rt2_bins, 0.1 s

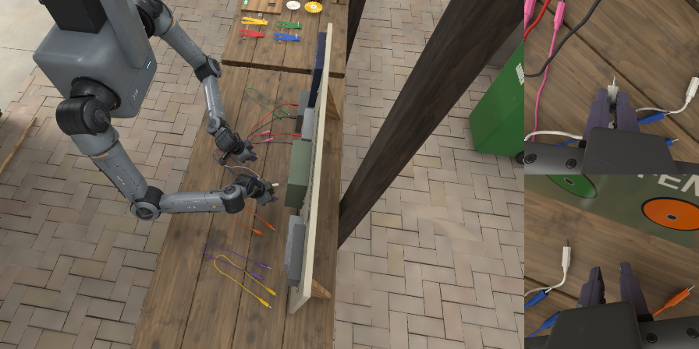R 559 -182 78, 43 25 -87, 51 -86 0, 22. L 450 -3 71, 43 26 -87, 52 -86 1, 11. Base. Camera 596 -711 1242, -7 47 -88, 99 15 0

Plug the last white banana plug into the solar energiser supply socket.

0 126 143 126 128 128 128 196 119 139 132 128 128 128 254 128 128 128
